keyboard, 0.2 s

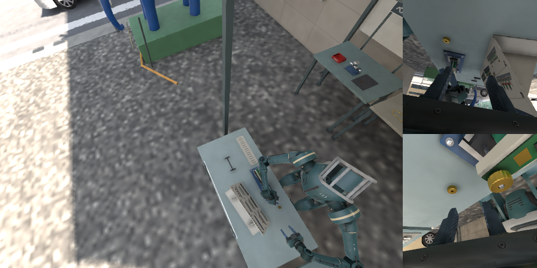R 476 1643 124, 59 79 -16, 26 -1 96, 42. L 484 1586 -96, -28 68 68, -93 0 -38, 60. Base. Camera 1743, -11 89 44, 99 12 0

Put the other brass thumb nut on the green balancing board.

R> d7 f28 s30 q7 L> d6 s42
